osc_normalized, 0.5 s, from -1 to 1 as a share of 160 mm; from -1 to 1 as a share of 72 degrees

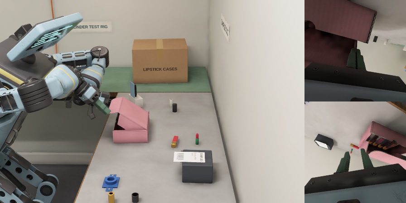R 502 -147 168, 69 0 -72, -42 82 -40, 32. L 542 93 95, 96 5 -27, -6 100 -4, 2. Base. Camera 794 -1712 818, -6 93 -36, 100 5 -2

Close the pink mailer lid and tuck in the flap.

[0.080, 0.388, 0.078, -0.148, 0.282, 0.349, -0.03, 0.000, 0.000, 0.000, 0.000, 0.000, 0.000, 1.00, 0.000, 0.000, 0.000]
